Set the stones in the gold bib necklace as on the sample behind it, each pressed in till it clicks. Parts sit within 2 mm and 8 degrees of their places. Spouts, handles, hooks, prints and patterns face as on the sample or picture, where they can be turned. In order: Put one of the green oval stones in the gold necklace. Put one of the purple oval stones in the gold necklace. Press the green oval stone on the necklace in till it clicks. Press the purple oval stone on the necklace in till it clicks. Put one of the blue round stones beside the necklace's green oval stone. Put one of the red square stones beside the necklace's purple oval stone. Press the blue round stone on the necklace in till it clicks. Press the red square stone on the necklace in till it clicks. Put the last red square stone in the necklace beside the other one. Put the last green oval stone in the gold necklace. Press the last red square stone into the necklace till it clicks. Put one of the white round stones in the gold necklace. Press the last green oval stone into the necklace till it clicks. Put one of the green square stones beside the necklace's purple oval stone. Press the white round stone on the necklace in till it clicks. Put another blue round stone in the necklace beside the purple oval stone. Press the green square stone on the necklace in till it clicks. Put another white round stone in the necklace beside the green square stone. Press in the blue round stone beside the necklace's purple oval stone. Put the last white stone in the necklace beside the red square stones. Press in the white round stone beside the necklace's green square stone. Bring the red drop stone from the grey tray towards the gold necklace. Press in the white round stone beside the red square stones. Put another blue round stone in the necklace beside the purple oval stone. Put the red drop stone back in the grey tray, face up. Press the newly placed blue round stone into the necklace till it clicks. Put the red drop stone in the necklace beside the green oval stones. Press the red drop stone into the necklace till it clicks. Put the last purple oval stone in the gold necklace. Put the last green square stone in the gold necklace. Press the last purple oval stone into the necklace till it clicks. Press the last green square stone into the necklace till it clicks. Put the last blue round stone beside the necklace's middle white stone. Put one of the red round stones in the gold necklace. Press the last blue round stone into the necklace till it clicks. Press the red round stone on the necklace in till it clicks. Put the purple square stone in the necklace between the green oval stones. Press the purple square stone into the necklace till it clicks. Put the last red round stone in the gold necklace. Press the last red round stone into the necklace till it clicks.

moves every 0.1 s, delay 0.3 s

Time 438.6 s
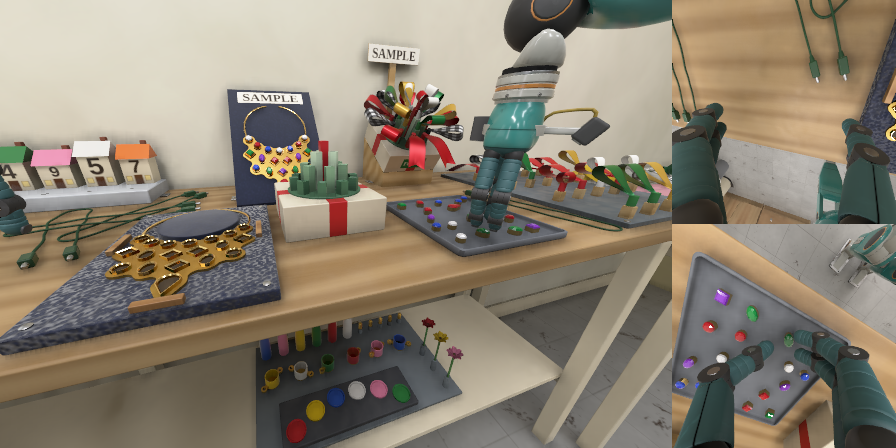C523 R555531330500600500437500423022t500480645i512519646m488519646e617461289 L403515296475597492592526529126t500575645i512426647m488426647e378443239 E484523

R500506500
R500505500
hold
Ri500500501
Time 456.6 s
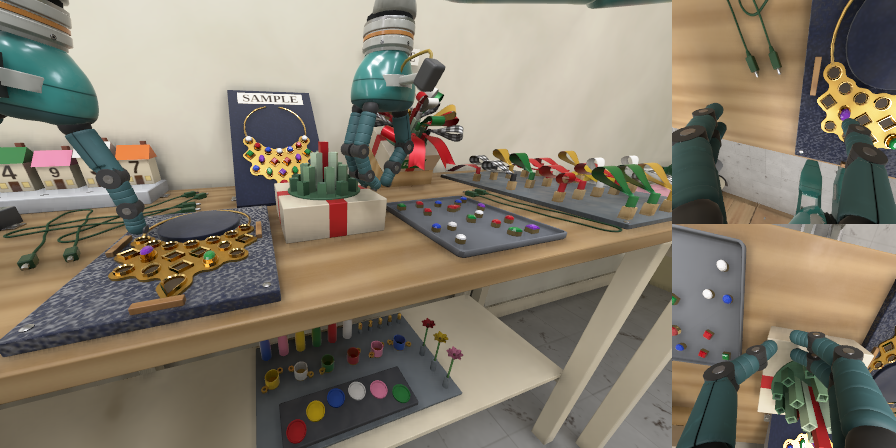C523 R516518336500600500415500447013t500484646i512514646m488514646e586466309 L427518303475597493592526529126t500575646i512426647m488426647e391445255 E484523

R538514534501499499500
R537514533
R533514529500499500500
R527514523
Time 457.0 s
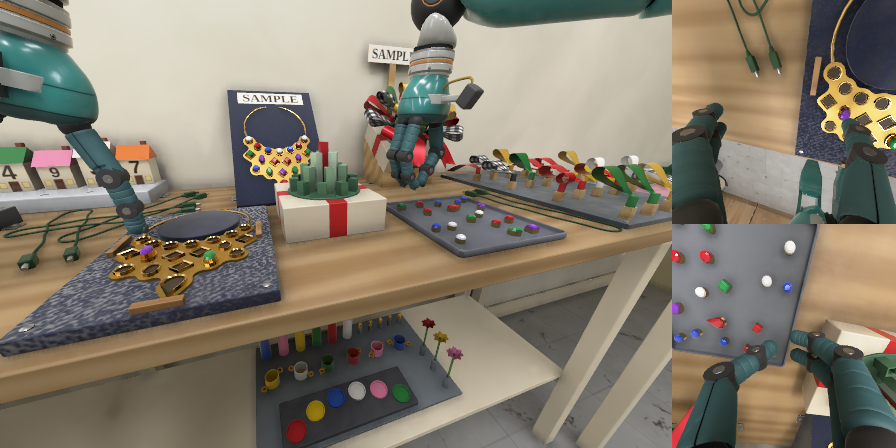C523 R532521349499600499415499447013t500484646i512514646m488514646e594466306 L427518303475597493592526529126t500575646i512426647m488426647e390445256 E484523

R519513516501499500500
R510510510
R504507504
R502504501
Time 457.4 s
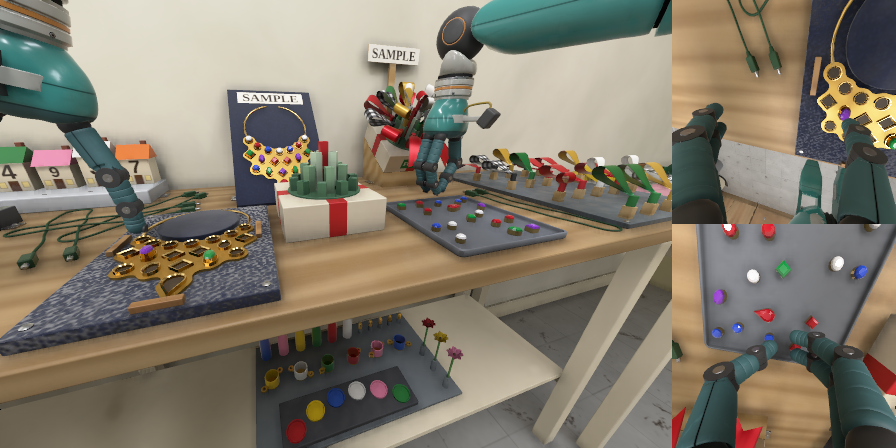C523 R547527362500600499416499445013t500484646i512514646m488514646e595469305 L427518303475597493592526529126t500575646i512426647m488426647e390445255 E484523

hold
R500500500
hold
hold
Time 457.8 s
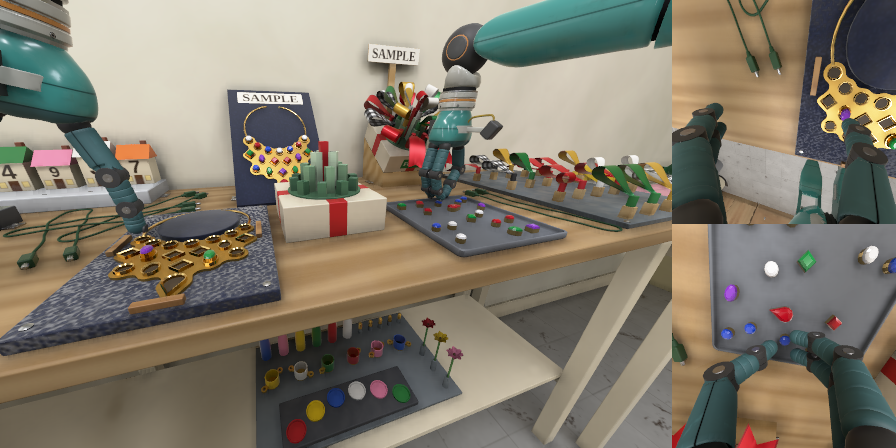C523 R551531366500600500417500445013t500484646i512514646m488514646e595470305 L427518303475597493592526529126t500575646i512426647m488426647e390445256 E484523

R501503501t500496500i500505500m500505500
R502506502
R502508501
R500507500
R500506500
R500505500
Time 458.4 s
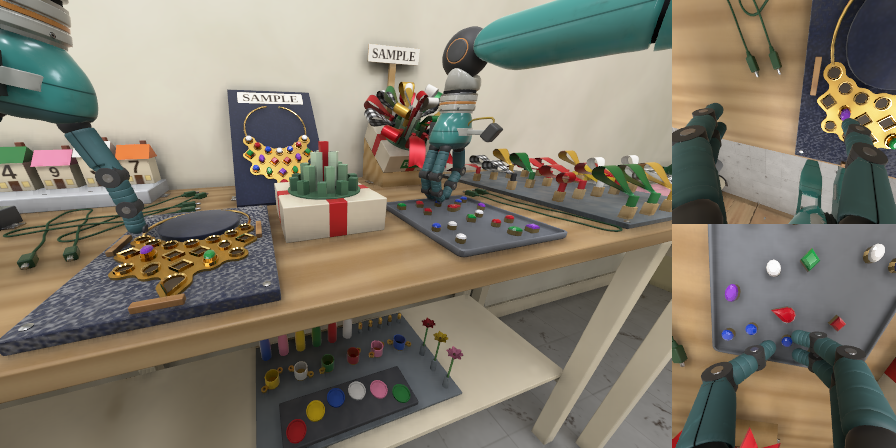C523 R552533366500600500417500445019t500481646i512517646m488517646e595471305 L427518303475597493592526529126t500575646i512426647m488426647e390445256 E484523

hold
hold
R500501500t500505500i500496500m500495500 L500503501
L500506501
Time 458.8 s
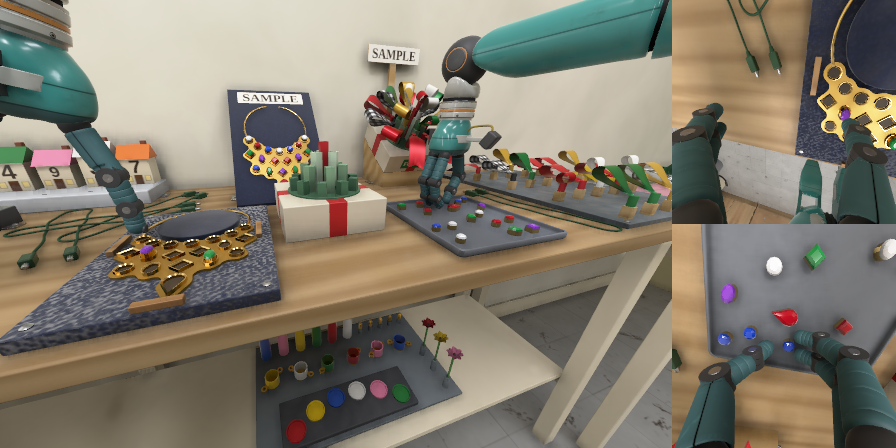C523 R552535367500600500417500445022t500480646i512519646m488519646e595472305 L427518303475597493592526529126t500575646i512426647m488426647e391445256 E484523

R500500499t500505500 L500508500
Rt500505500i500496500m500495500 L500508500
Rt500505500i500496500m500495500 L500508500
Rt500505500i500496500m500495500 L500508500
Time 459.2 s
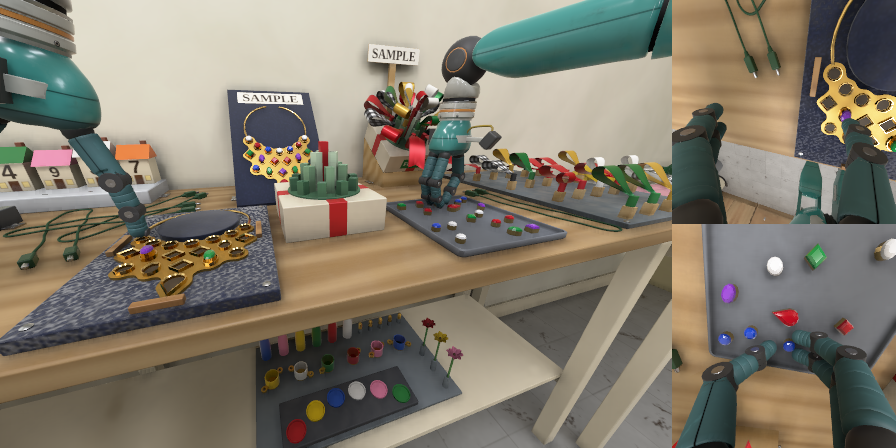C523 R552535367500600500417500445015t500484646i512516646m488515646e595472305 L427519303475597493592526529126t500575646i512426647m488426647e391446256 E484523

Rt500505500i500496500m500495500 L500507500
R500501500t500501500i500496500m500499500 L500505500
Ri500496501
Rt500499499i500495500m500500499 Lt500500499
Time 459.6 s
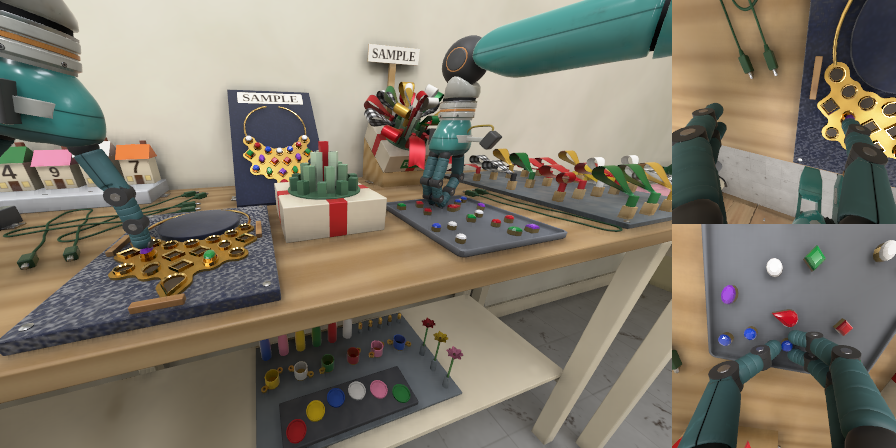C523 R552535366500600500417500445007t500488646i512513646m488511647e595472305 L426523303475597492592526529126t500575646i512426647m488426647e391447256 E484523

Ri500495500
Rt500503499i500498499m500498499 Lt500501499
R500499501t500505499m500497500 L499504499
R500492500i500499499 L498513499
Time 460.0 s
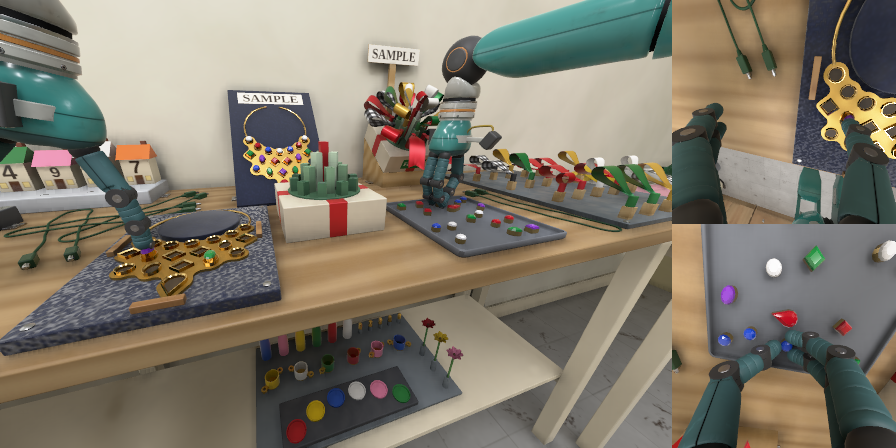C523 R552535366500600500417500445005t500489646i512509647m488511647e595472305 L427523303476597493592525530126t500575646i512426647m488426647e390448256 E484523

R496483498i500498499 L497522498
R484477489500499500500t500503499i500497499m500497499 L496522498t500500501
R471477479500497500500e501487500 L496519498
R464481473500497500500e499488501 L498511499
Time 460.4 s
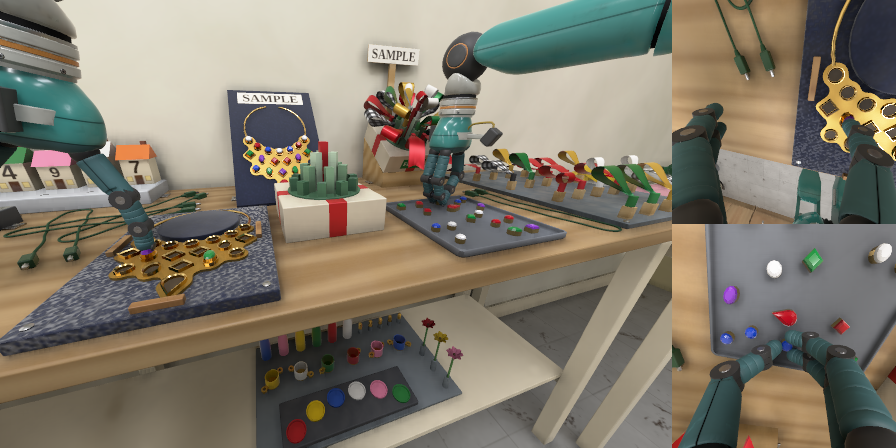C523 R552533366500600500417500445003t500489646i512509647m488510647e595471305 L427524303477597494593523530126t500575645i512426647m488426647e390448256 E484523

R461484470499497500500 L500501499
R459486468499497500500 L499487497
R459485467500497500500 L497475494
R458488466500497500500 L492472490
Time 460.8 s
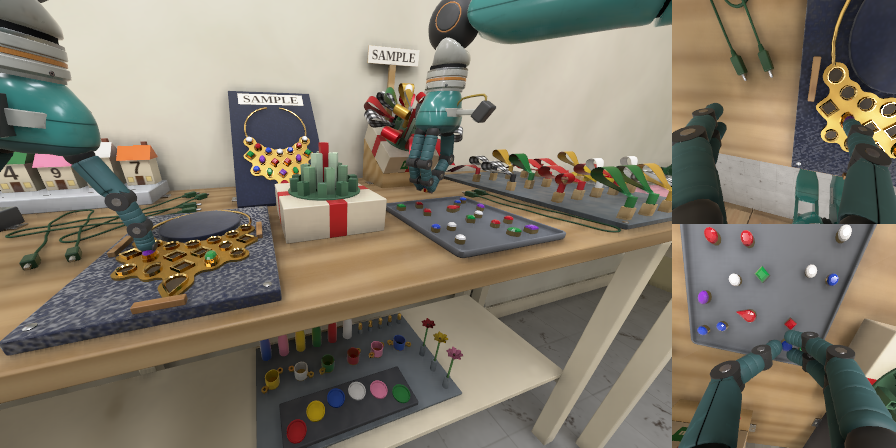C523 R539524356500600500419500442003t500489646i512509647m488510647e595467305 L426525303481598495593520530126t500576645i512426647m488426647e388449254 E484523

R457492466499496500500 L486479486
R457498467499496500500e475499509 L481490484
R456501468500497500500 L480496483
R455503469500498500500 L484500487
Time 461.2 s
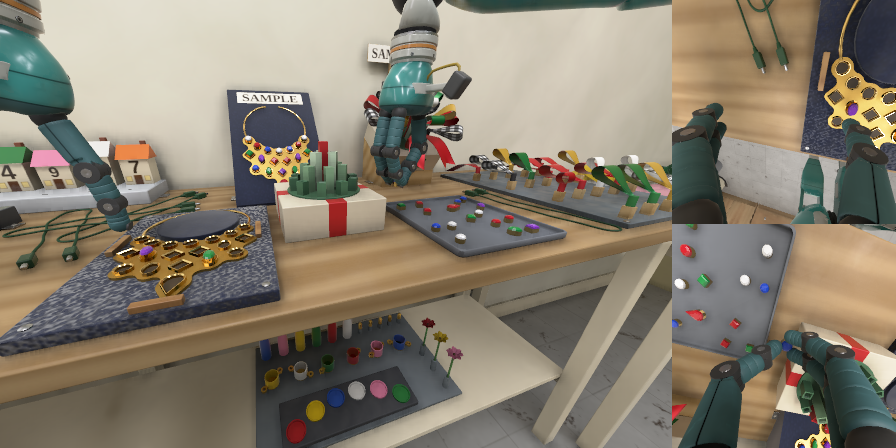C523 R524519343500600501421501439003t500489646i512509647m488510647e590465308 L424516300476597493592525529126t500575646i512426647m488426647e388445252 E484523

R455505471499497500500 L490501492
R454508473499497501500 L495501496
R453510475499498501500
R453511478 L500500500
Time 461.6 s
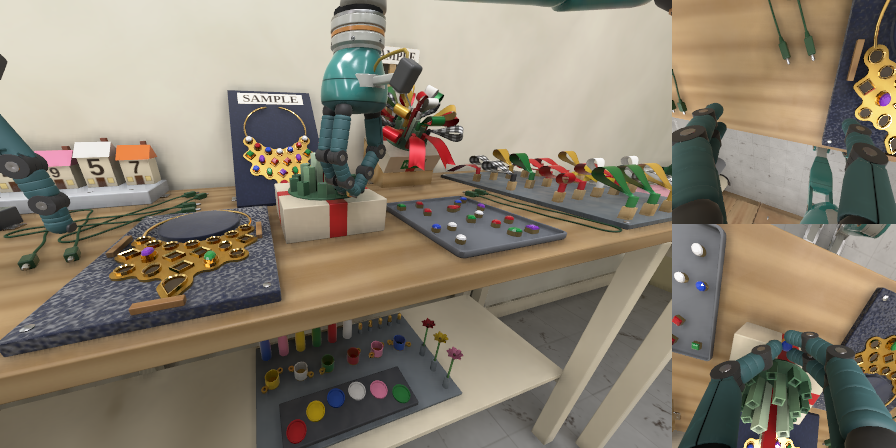C523 R502519327501600501424501434003t500489646i512509647m488510647e577466312 L416514293475597493592526529126t500575646i512426647m488426647e382443245 E484523

R454511481500499500500e456504500
R460511484500498500500
R469510488
R481509493
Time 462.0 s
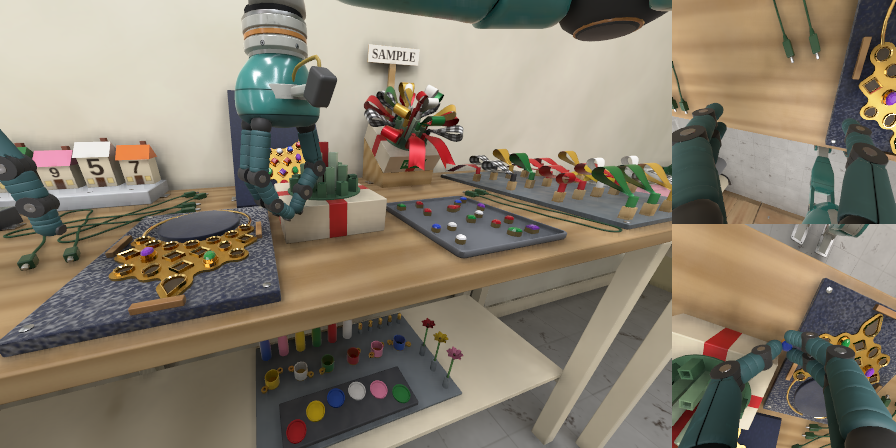C523 R482523316500600499426500432003t500489646i512509647m488510647e559470314 L416514293475597493592526529126t500575646i512426647m488426647e381443243 E484523

R490508497
R496506499
hold
hold
